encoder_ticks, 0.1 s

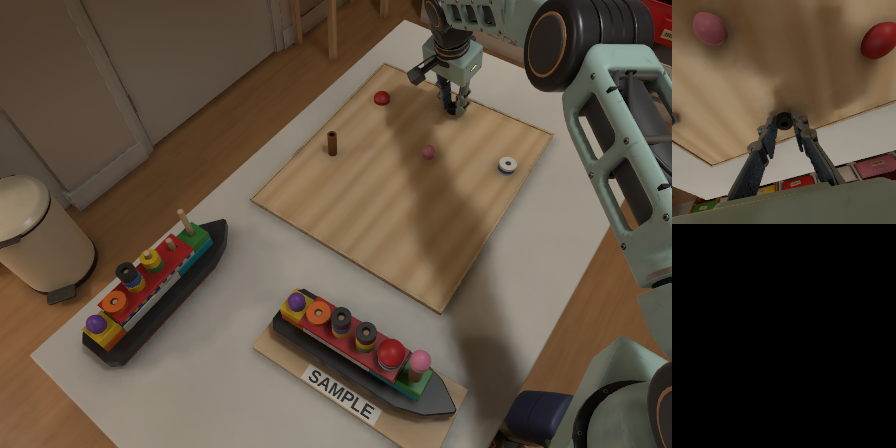R joints 46 77 9 44 -28 52 -111, 516 -539 34, -4 -29 -96, 99 -12 0, 26. Torso joints 386. Base. Camera 218 230 767, 35 -42 -83, -79 -61 -2
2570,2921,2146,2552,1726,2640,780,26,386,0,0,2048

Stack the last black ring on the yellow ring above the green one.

2570,2903,2147,2563,1728,2647,779,14,386,0,0,2048
